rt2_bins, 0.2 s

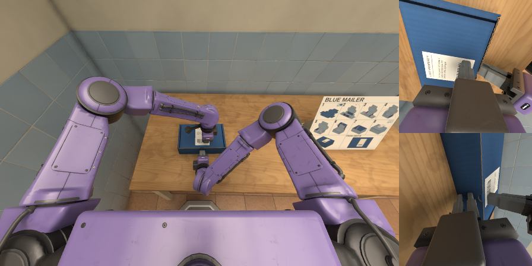R 405 -16 44, 82 1 -57, 57 2 82, 12. L 463 -36 87, 1 0 -100, -100 -2 -1, 0. Base. Head 0 57. Camera 119 0 699, 54 0 -84, 0 -100 0

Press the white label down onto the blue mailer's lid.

0 128 128 128 128 128 128 222 148 137 135 128 128 128 255 128 128 128 128 128
